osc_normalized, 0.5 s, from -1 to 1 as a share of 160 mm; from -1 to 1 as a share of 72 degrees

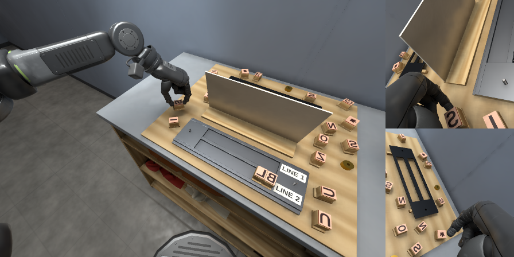R 392 -400 1107, 0 0 -100, 98 18 0, 25, tips 15 19 125, 15 74 125, 6 43 74, -10 40 66, -22 39 60. L 533 109 928, -1 1 -100, -31 95 1, 14, tips 15 -26 124, 15 -67 125, 6 -44 65, -10 -41 57, -21 -40 53. Base. Head 7 42. Camera 149 9 1271, 63 9 -77, 12 -99 -2

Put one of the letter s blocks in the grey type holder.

[0.000, 0.000, 0.000, 0.000, 0.000, 0.000, 0.48, 0.000, 0.000, 0.000, 0.000, 0.000, 0.000, 0.000, 0.000, 0.000, 0.000, 0.000, 0.000, 0.000, 0.000, 0.000, -0.556, -0.335, 0.199, 0.055, 0.058, 0.393, 1.00, 0.000, 0.000, 0.000, 0.000, 0.000, 0.000, 0.000, -0.006, -0.014, -0.006, -0.005, -0.004, -0.002, -0.005, -0.007, 0.000, 0.000, 0.000, 0.000, 0.000]
